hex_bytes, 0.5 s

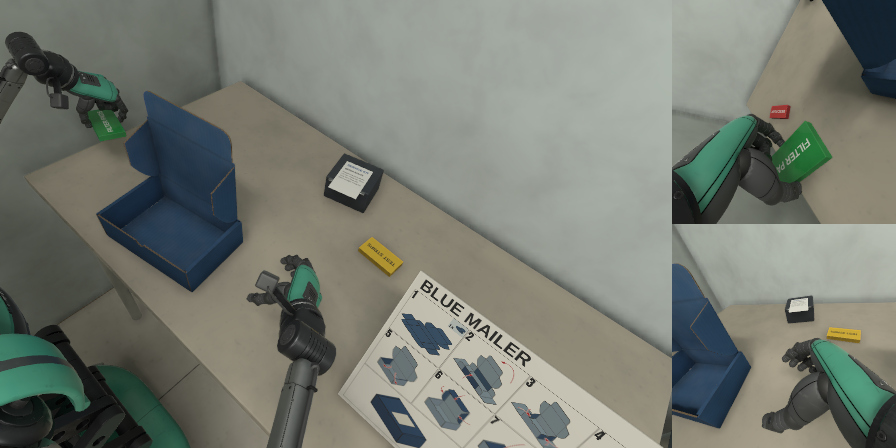R -38 643 390, -61 67 43, 58 0 82, 80, tips 15 -1 124, 21 94 125, 4 94 125, -13 95 122, -28 94 107. L -472 641 799, -21 97 16, -81 -8 -57, 36, tips 14 -10 124, 15 -77 125, 6 -45 62, -10 -43 56, -22 -42 51. Base. Camera 775, 10 76 64, 99 -13 0

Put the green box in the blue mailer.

8008008008008008002B6800800800800800800800800800800800800800800800B9CA1B5B68F383DA7BC70800800800800800800800800800800800800800800800800800800
